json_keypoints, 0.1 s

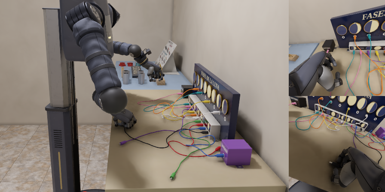R 198 -19 -3, -3 34 -94, 100 9 0, 12, tips 18 28 106, 18 66 108, 6 43 74, -10 40 66, -21 39 59. L 336 328 138, 22 -26 -94, -76 -65 0, 10, tips 17 -29 106, 18 -65 108, 6 -44 74, -10 -40 66, -22 -39 59. Base. Camera 375 -1306 558, -6 95 -30, 100 8 2
{"right": {"points": [201.6, -59.6, 110.1, 182.0, -20.6, -2.8, 213.6, -17.6, -2.8], "thumb": [17.5, 27.8, 106.2], "index": [17.7, 65.8, 107.9], "middle": [5.9, 43.3, 73.8], "ring": [-9.7, 40.0, 66.0], "little": [-21.0, 39.0, 59.5]}, "left": {"points": [309.8, 359.0, 251.3, 324.4, 318.3, 138.4, 347.3, 337.7, 138.3], "thumb": [17.4, -29.4, 106.2], "index": [17.8, -65.2, 107.6], "middle": [6.4, -43.7, 73.7], "ring": [-9.8, -40.5, 66.1], "little": [-21.5, -38.8, 59.4]}, "base": [0.0, 0.0, 0.000]}

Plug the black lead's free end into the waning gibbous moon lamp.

{"right": {"points": [201.4, -59.7, 110.5, 182.5, -20.5, -2.4, 212.8, -17.6, -2.4], "thumb": [17.5, 30.2, 106.2], "index": [17.7, 63.3, 107.9], "middle": [5.8, 43.3, 73.9], "ring": [-9.8, 40.0, 65.5], "little": [-20.8, 38.9, 59.5]}, "left": {"points": [309.7, 359.0, 251.3, 324.3, 318.3, 138.4, 347.3, 337.7, 138.4], "thumb": [16.9, -29.5, 106.1], "index": [17.8, -65.0, 107.5], "middle": [6.4, -43.8, 73.8], "ring": [-9.9, -40.6, 65.8], "little": [-21.5, -39.2, 59.3]}, "base": [0.2, 0.0, 0.000]}
